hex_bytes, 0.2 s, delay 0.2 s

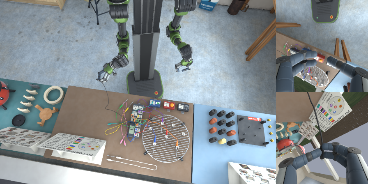R -295 1150 607, -63 33 -70, 56 -43 -71, 2, tips 0 -10 127, 12 8 130, -12 10 131. L 351 1287 771, -28 95 -16, 96 29 3, 22, tips 0 20 130, 12 -19 131, -12 -19 130. Base. Camera 2389, 0 91 41, 100 0 0

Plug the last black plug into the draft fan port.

81BAA37205F7839599FFF800800800800800800800800800800800800800800800D22800800800800800800800800800800800800
